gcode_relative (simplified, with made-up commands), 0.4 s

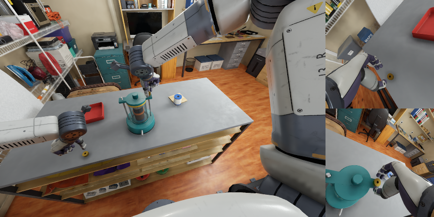R 583 -68 235, 1 1 -100, 93 -37 0, 32, tips 15 23 124, 24 70 125, 7 70 125, -10 40 66, -21 39 60. L 448 301 88, 0 0 -100, -26 -97 0, 40, tips 15 -19 124, 23 -74 125, 6 -75 125, -10 -40 66, -21 -39 60. Base. Camera 128 -22 568, 68 -18 -71, -26 -97 0

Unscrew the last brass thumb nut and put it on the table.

T1 G91 G1 X0.1 Y0.0 Z-0.2 A-0.1 B0.1 C-47.0 S32.3
T2 G91 G1 X0.0 Y0.0 Z0.0 A0.0 B0.0 C0.0 S40.8
